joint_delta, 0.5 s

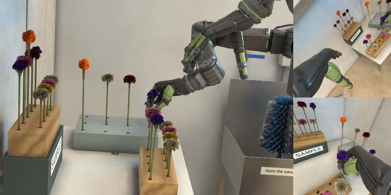R joints 90 26 -105 108 -145 96 -25, 561 -108 199, 53 19 -83, 50 -86 12, 0, tips 16 38 124, 24 52 125, 6 54 125, -10 40 64, -21 39 57. L joints 101 59 -66 81 94 -87 -5, 532 336 427, 0 0 -100, -87 50 0, 96, tips 15 12 123, 21 -106 124, 4 -106 125, -13 -107 122, -28 -104 102. Torso joints 438. Base. Camera 906 1318 631, -21 -94 -26, -98 20 8

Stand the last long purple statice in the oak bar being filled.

R490498491495490494507505t500497500i500504500m500503500r500500500l500500500 L500500500500500499500500 B500500500
